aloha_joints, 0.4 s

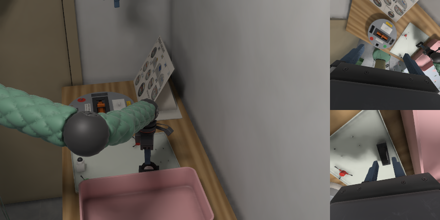R joints 89 62 -112 108 82 -68 78, 707 -388 872, 0 1 -100, -51 -86 0, 38. L joints 113 32 -93 92 109 -98 61, 796 84 1348, 0 0 -100, 0 -100 0, 110. Torso joints 746. Camera 51 -1668 1921, 43 75 -50, 87 -50 0
[1.973, 0.563, -1.630, 1.609, 1.910, -1.710, 1.060, 1.00, 1.556, 1.077, -1.957, 1.878, 1.432, -1.185, 1.363, 0.35, 0.746]

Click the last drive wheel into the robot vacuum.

[1.973, 0.563, -1.630, 1.608, 1.910, -1.710, 1.060, 1.00, 1.552, 1.073, -1.957, 1.874, 1.430, -1.182, 1.363, 0.35, 0.746]
